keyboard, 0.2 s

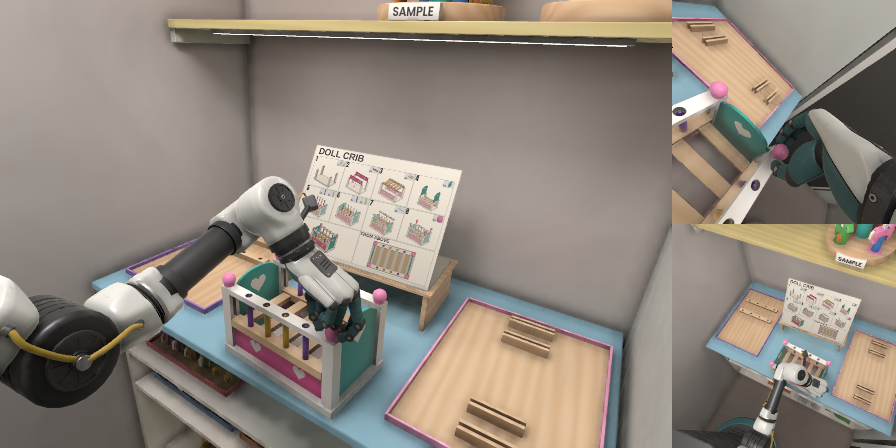R 9 420 549, -1 100 0, 92 1 -40, 27, tips 15 25 124, 24 66 125, 7 67 125, -10 43 56, -22 42 51. Base. Camera 601, 1 40 92, 100 -3 0

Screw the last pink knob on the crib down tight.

> q24 index 0 3 0 ring 0 -1 2 little 0 -1 2
